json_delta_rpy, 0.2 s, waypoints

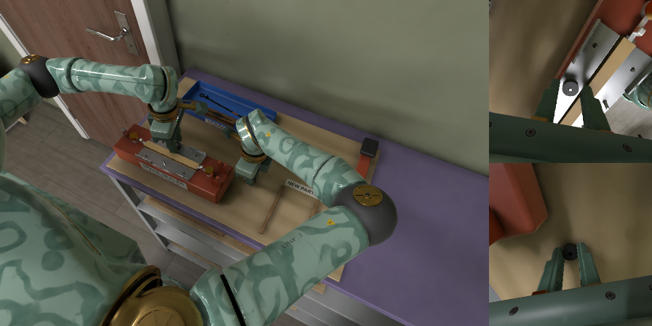R 470 -174 27, -1 0 -100, 100 -1 -1, 20. L 439 43 94, 0 0 -100, -96 -29 0, 30. Base. Camera 101 -322 739, 48 23 -85, 44 -90 1

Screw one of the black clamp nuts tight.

{"right": {"rotation": {"roll": 0.0, "pitch": -0.1, "yaw": 0.0}, "grip": 0.00}, "left": {"position": {"x": 0.6, "y": 0.0, "z": 0.5}, "rotation": {"roll": 0.0, "pitch": 0.0, "yaw": 28.0}}, "base": {"forward": 0.1, "left": 0.1, "turn_left": 0.0}}
